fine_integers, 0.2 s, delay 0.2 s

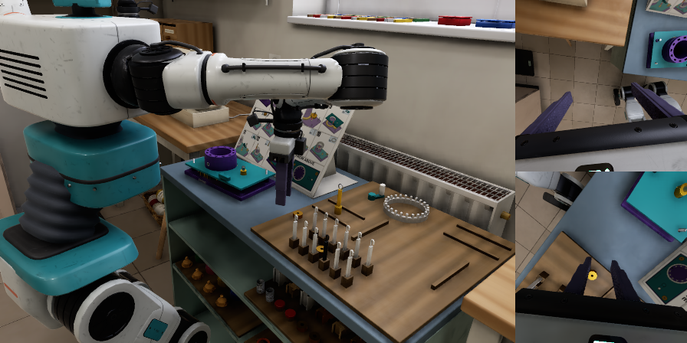R 374 -277 778, 0 1 -100, 95 32 1, 42. L 399 324 1007, 0 0 -100, 0 -100 0, 128. Base. Camera -358 -750 1236, 73 55 -41, 61 -79 1
37418,-27690,77802,-18345,-25447,-169,4236,39851,32386,100701,31401,9,7,12800,0,0,0

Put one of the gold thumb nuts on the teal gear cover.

37258,-32378,77226,-17129,-26326,8,4236,39855,32380,100711,31419,10,8,12800,1,-11,-1
